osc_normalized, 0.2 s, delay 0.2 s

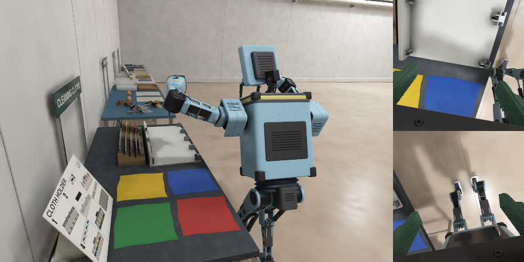R 371 4 411, -1 1 -100, -2 -100 -1, 110. L 330 500 311, 0 0 -100, 0 -100 0, 110. Base. Camera -1170 719 743, 92 -21 -34, -21 -98 4

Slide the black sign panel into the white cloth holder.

[0.000, 0.000, 0.000, 0.000, 0.000, 0.000, -1.00, 0.000, 0.000, 0.000, 0.000, 0.000, 0.000, -1.00, 0.172, 0.000, 0.000]
